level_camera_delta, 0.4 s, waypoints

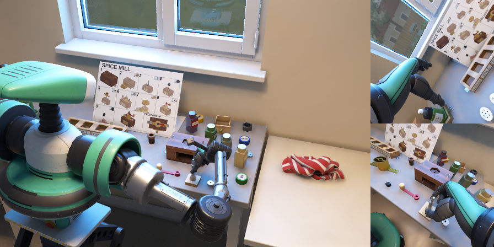R 31 983 1139, -42 91 4, 9 -1 100, 18, tips 15 24 124, 15 70 126, 6 43 75, -10 40 66, -22 39 60. L -599 814 1462, -1 89 45, -64 34 -69, 96, tips 15 12 123, 21 -106 124, 4 -106 125, -13 -107 122, -28 -104 102. Base. Camera 1064, 0 57 83, 100 0 0

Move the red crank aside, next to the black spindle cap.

R500522500500500498500t500501500i500500500m500500500r500500500l500500500 L500501501500499499500
